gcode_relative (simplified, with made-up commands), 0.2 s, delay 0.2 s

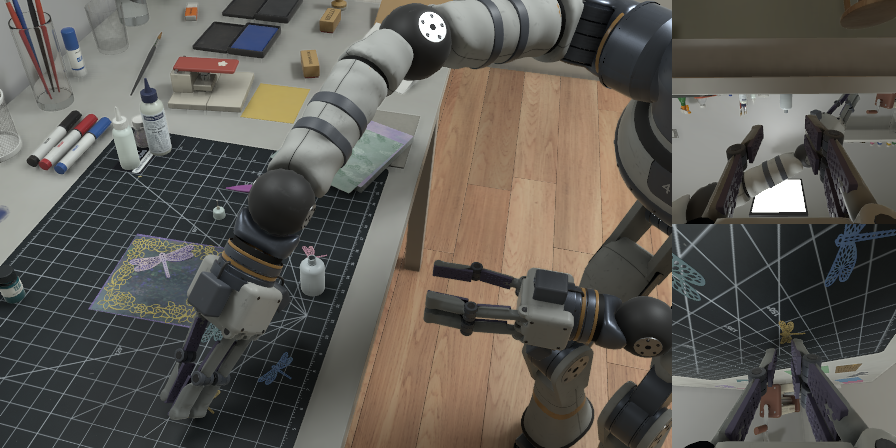R 744 -137 31, 68 15 -71, -18 98 4, 18. L 426 -78 41, 63 -78 0, 78 63 0, 52. Camera 856 292 648, -44 -60 -67, -81 59 0

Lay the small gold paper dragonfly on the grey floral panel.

T1 G91 G1 X-1.4 Y-3.9 Z0.0 A-0.3 B0.2 C-1.2 S17.9
T2 G91 G1 X0.0 Y0.1 Z0.0
